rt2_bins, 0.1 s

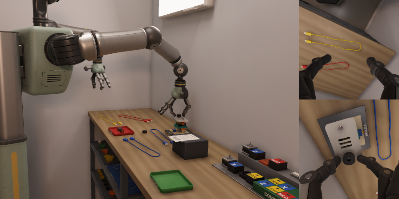R 683 -237 108, 0 0 -100, -82 57 1, 31, tips 0 -25 145, 23 99 133, 0 23 147, -23 102 130. L 501 301 211, 0 0 -100, -1 100 0, 70, tips 0 44 145, 23 -102 129, 0 -43 147, -23 -103 129. Base. Camera -401 -1272 431, 64 75 -16, 76 -64 2

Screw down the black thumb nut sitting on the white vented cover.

0 128 128 128 127 127 169 192 128 128 128 128 129 127 128 128 128 128 128 128 128 128 128 128 128 128 113 128 128 128 128 128 128 128 128 128 128 128 128 128 128 128
